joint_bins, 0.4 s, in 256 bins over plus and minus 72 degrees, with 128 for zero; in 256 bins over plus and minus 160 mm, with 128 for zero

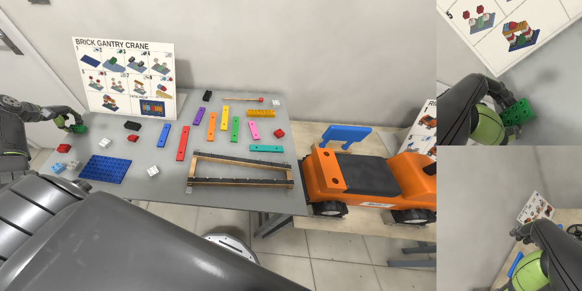R joints 94 67 -41 132 64 -102 130, 436 -268 1278, 73 48 -49, 53 -85 -5, 96, tips 15 -12 123, 21 106 124, 4 106 125, -13 107 122, -28 104 102. L joints -7 57 49 55 63 -69 -41, 291 761 831, 0 0 -100, -95 -30 0, 26, tips 15 -27 124, 24 -67 125, 7 -68 125, -10 -40 60, -20 -39 55. Torso joints 403. Base. Head 23 54. Camera 88 30 1362, 54 22 -81, 39 -92 0

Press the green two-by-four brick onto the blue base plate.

128 128 128 128 128 128 128 255 128 128 128 128 128 128 128 128 128 128 128 128 128 128 128 106 108 142 185 98 119 193 29 128 128 128 128 128 128 128 128 128 128 128 127 128 128 127 128 128 128 128 128 128
